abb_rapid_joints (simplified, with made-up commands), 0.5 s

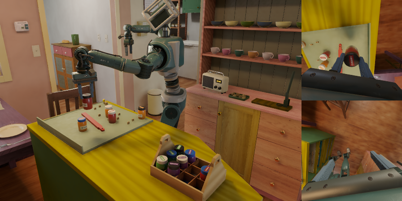R joints 138 62 -123 110 -67 94 -138, 399 -310 302, 0 0 -100, 0 -100 0, 110. L joints 121 95 -103 78 84 -107 113, 317 642 242, 0 0 -100, 77 64 0, 42. Torso joints 476. Base. Camera -252 1667 624, 21 -91 -34, -97 -22 -1
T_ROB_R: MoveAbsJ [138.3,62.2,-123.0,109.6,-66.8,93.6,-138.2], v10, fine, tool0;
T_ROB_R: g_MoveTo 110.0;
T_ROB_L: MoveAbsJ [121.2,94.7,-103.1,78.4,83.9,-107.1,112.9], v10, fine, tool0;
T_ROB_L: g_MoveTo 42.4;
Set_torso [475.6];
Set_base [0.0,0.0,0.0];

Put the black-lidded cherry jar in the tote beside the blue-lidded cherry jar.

T_ROB_R: MoveAbsJ [138.5,62.2,-122.9,109.9,-66.7,93.7,-137.8], v100, fine, tool0;
T_ROB_L: MoveAbsJ [121.3,95.0,-102.9,78.5,83.6,-106.9,112.5], v150, fine, tool0;
T_ROB_L: g_MoveTo 32.5;
Set_base [-33.8,22.6,1.9];
